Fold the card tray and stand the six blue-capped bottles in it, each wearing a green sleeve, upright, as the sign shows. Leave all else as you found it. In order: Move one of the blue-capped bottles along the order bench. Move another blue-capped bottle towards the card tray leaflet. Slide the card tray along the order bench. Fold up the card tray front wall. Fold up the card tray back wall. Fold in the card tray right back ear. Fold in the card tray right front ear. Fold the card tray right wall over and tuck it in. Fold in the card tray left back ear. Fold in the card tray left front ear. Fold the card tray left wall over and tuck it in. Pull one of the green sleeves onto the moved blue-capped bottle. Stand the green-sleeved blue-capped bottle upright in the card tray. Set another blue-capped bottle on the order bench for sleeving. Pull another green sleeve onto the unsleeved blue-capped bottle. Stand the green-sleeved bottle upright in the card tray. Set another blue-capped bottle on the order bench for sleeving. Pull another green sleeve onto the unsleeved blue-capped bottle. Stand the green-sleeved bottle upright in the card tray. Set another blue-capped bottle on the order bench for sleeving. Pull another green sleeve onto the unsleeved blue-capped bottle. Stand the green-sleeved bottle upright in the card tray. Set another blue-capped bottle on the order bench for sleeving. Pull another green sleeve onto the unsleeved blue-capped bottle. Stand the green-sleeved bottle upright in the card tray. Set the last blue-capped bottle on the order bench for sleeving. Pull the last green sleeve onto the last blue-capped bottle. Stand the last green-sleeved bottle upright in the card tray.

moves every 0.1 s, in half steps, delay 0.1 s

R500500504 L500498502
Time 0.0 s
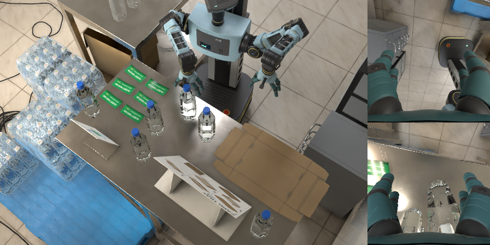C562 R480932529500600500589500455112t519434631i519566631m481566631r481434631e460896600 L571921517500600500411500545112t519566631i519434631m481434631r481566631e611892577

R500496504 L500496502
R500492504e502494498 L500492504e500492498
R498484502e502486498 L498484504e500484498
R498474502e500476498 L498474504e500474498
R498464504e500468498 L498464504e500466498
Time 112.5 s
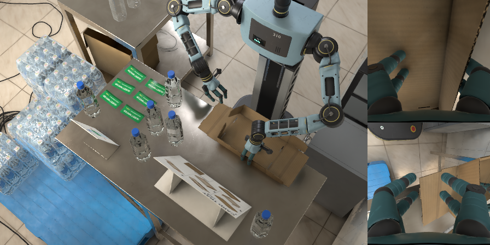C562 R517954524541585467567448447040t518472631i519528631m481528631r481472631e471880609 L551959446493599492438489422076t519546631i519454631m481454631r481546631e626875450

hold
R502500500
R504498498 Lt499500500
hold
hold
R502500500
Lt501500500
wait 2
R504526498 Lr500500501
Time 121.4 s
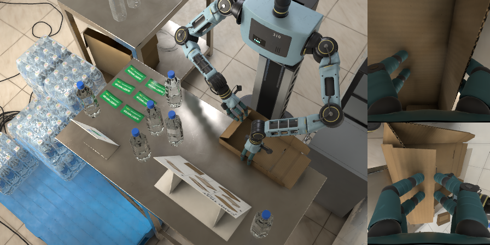C562 R541939487550575457558434452012t519487630i519515630m481515630r481487630e479900578 L551959447493599491438489422073t519547631i519458631m481457631r481547631e626876450

R504508500516500518500t500515493i500474486m500474486r500525487
R504506498516500518500t500494504i500510505m500509504r500491504
R504506498516500518500i500512505
R504506498512500514500m500509504
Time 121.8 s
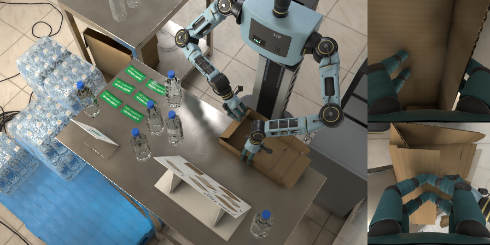C562 R541940487545581462562441448000t519492628i519504627m481506627r481494628e480899575 L551959447493599491438489422073t519547631i519458631m481457631r481547631e626876450

R504504498508500510500t500495502i500508503
Rt500496501i500506502m500505502
Ri500506502
Rt500497501i500506502m500504502
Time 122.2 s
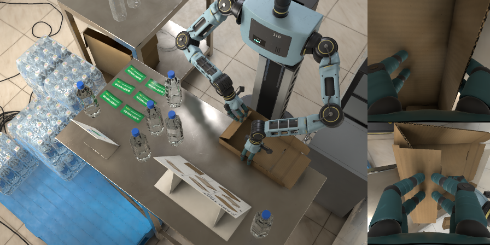C562 R541940487540585466565448445011t519485631i519512630m481513630r481486631e480899571 L551959447493599491438489422073t519547631i519458631m481457631r481547631e626876450

R502500500500500500500t500499500 L502500500500500500500
Rt500501500i500505501m500504501
hold
L502500500t500499500i500497500r500498500
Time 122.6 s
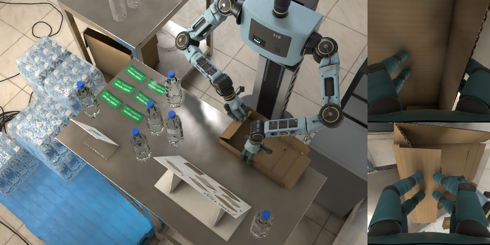C562 R541940487540585466565448445015t519484631i519515631m481515631r481486631e480899571 L551959447494600493438491422073t519547631i519457631m481457631r481547631e625876450

hold
hold
Ri500500501m500501500 Lt500498500m500501500
hold
